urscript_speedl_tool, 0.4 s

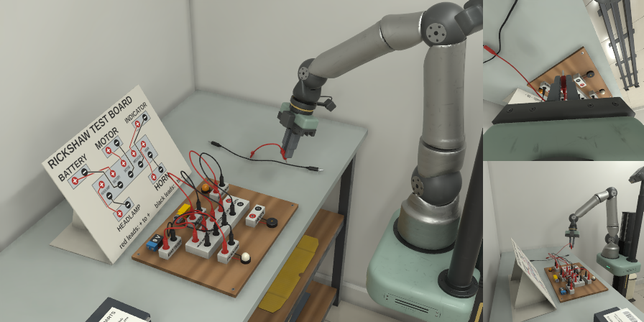R 106 903 1364, -28 95 -16, 50 0 -86, 10. Camera 1048, -1 56 83, 100 2 0

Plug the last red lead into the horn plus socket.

speedl(in_tool([-0.171, 0.064, 0.106, -0.06, -0.30, -0.13]), a=5)
rq_move(254)
